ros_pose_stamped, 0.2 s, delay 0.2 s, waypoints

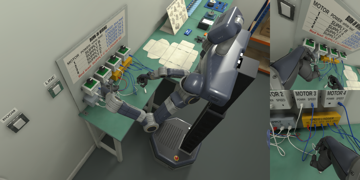R 459 35 89, 17 54 -82, 91 -41 -9, 8, tips 17 30 106, 18 64 108, 7 43 74, -10 40 66, -22 39 59. L 498 314 370, 9 -87 -49, -94 -24 26, 11, tips 17 -29 106, 17 -65 108, 7 -44 74, -10 -40 66, -22 -39 60. Base. Camera 72 810 1216, 28 -51 -81, -86 -51 2
right_pose: {position: {x: 0.4594, y: 0.0348, z: 0.0889}, orientation: {x: -0.811, y: -0.505, z: -0.224, w: 0.195}}
right_gripper: {position: 0.0080}
right_thumb: {thumb_x: 0.0175, thumb_y: 0.0303, thumb_z: 0.1062}
right_index: {index_x: 0.0177, index_y: 0.0635, index_z: 0.1077}
right_middle: {middle_x: 0.0067, middle_y: 0.0430, middle_z: 0.0744}
right_ring: {ring_x: -0.0097, ring_y: 0.0401, ring_z: 0.0659}
right_little: {little_x: -0.0216, little_y: 0.0390, little_z: 0.0594}
left_pose: {position: {x: 0.4979, y: 0.3144, z: 0.3703}, orientation: {x: 0.719, y: -0.476, z: 0.320, w: 0.393}}
left_gripper: {position: 0.0106}
left_thumb: {thumb_x: 0.0172, thumb_y: -0.0287, thumb_z: 0.1060}
left_index: {index_x: 0.0174, index_y: -0.0650, index_z: 0.1079}
left_middle: {middle_x: 0.0067, middle_y: -0.0436, middle_z: 0.0738}
left_ring: {ring_x: -0.0097, ring_y: -0.0397, ring_z: 0.0658}
left_little: {little_x: -0.0215, little_y: -0.0390, little_z: 0.0598}
base: {forward: 0.0000, left: 0.0000, turn_left: 0.000}

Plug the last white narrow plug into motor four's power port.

right_pose: {position: {x: 0.4528, y: 0.0397, z: 0.0891}, orientation: {x: -0.722, y: -0.630, z: -0.190, w: 0.213}}
right_gripper: {position: 0.0087}
right_thumb: {thumb_x: 0.0174, thumb_y: 0.0305, thumb_z: 0.1060}
right_index: {index_x: 0.0177, index_y: 0.0633, index_z: 0.1077}
right_middle: {middle_x: 0.0066, middle_y: 0.0430, middle_z: 0.0745}
right_ring: {ring_x: -0.0098, ring_y: 0.0400, ring_z: 0.0654}
right_little: {little_x: -0.0207, little_y: 0.0385, little_z: 0.0595}
left_pose: {position: {x: 0.4980, y: 0.3141, z: 0.3707}, orientation: {x: 0.719, y: -0.476, z: 0.320, w: 0.392}}
left_gripper: {position: 0.0114}
left_thumb: {thumb_x: 0.0172, thumb_y: -0.0286, thumb_z: 0.1060}
left_index: {index_x: 0.0173, index_y: -0.0648, index_z: 0.1079}
left_middle: {middle_x: 0.0066, middle_y: -0.0436, middle_z: 0.0731}
left_ring: {ring_x: -0.0098, ring_y: -0.0399, ring_z: 0.0653}
left_little: {little_x: -0.0212, little_y: -0.0390, little_z: 0.0595}
base: {forward: 0.0001, left: -0.0001, turn_left: 0.000}
